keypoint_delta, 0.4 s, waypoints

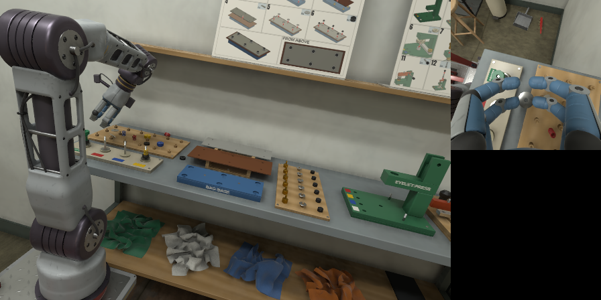R -380 307 875, -50 86 -3, -6 0 100, 12, tips 18 -15 129, 18 12 128, -18 18 130, -18 -18 130. Base. Camera 379, 6 36 93, 99 -15 0

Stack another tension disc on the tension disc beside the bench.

R526505426496500510502500510t500500500i500500500m500495498r500505498 B500500500
